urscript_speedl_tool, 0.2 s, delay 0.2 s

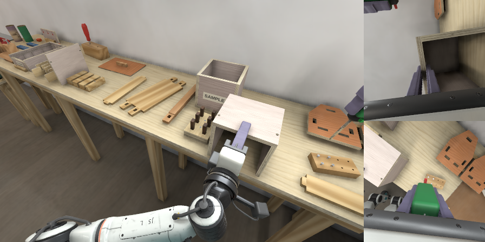R 419 251 313, 0 99 10, 100 0 0, 42. L 174 346 338, 49 0 87, 0 100 0, 12. Base. Head 0 43. Camera 497, 0 68 73, 100 0 0

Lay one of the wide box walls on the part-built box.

speedl(in_tool([-0.023, 0.063, 0.110, 0.00, -0.13, 0.04]), a=5) # right
rq_move(192) # right
speedl(in_tool([0.000, 0.000, 0.000, 0.00, 0.00, 0.00]), a=5) # left
rq_move(255) # left
set_base([0.000, 0.000, 0.00])
set_head([0.00, 0.00])
